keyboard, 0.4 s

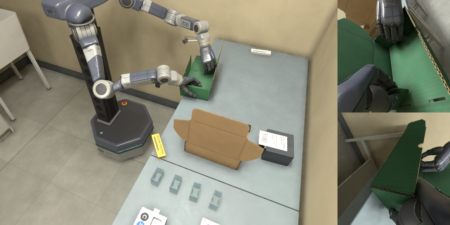R 139 880 913, 60 72 -36, 44 8 90, 8, tips 12 41 121, 21 64 124, 4 64 124, -12 64 121, -27 66 109. L 224 857 1103, 28 96 4, -3 -4 100, 0, tips 16 -43 123, 21 -55 126, 3 -53 124, -12 -50 121, -27 -50 109. Base. Camera 1783, 0 74 67, 100 0 0

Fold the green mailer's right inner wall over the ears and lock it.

R> a13 r1 w9 e4 x8 thumb 0 4 -2 index 0 -4 -1 middle 0 -1 -1 ring 0 -1 0 L> d2 r1 w2 e4 thumb -2 1 1
